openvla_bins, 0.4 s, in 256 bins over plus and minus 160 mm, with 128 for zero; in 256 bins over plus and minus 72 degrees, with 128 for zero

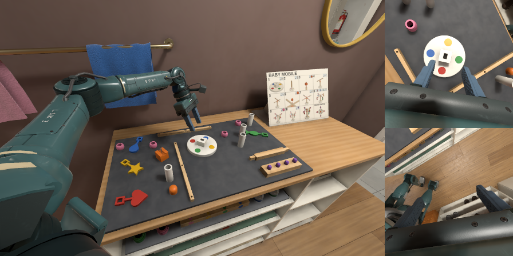R 427 43 157, -1 76 65, 100 -2 3, 110. L 13 -15 624, 37 84 39, -43 53 -73, 56. Base. Head 28 36. Camera 1326, 0 -81 -58

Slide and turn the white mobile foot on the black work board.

128 128 128 128 128 128 255 129 132 131 128 128 128 129 128 128 128 128 128
